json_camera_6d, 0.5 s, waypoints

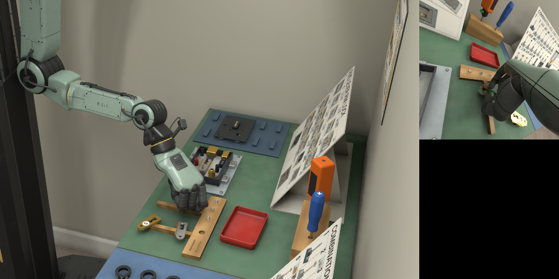R -57 177 1409, -2 86 50, 67 38 -63, 8, tips 22 36 129, 24 74 131, 8 53 79, -13 50 71. Base. Camera 899, 4 -86 -52
{"arm": {"position": [-0.057, 0.177, 1.409], "rotation": [0.739, -0.328, 0.588, 0.673, 0.384, -0.632], "gripper": 0.008, "thumb": [0.022, 0.036, 0.129], "index": [0.024, 0.074, 0.131], "middle": [0.008, 0.053, 0.079], "ring": [-0.013, 0.050, 0.071]}, "base": [0.000, 0.000, 0.000]}

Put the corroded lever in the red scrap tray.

{"arm": {"position": [-0.020, 0.155, 1.379], "rotation": [0.838, -0.259, 0.480, 0.545, 0.429, -0.720], "gripper": 0.000, "thumb": [0.022, 0.041, 0.127], "index": [0.024, 0.069, 0.129], "middle": [0.008, 0.054, 0.077], "ring": [-0.013, 0.052, 0.068]}, "base": [0.000, 0.000, 0.000]}
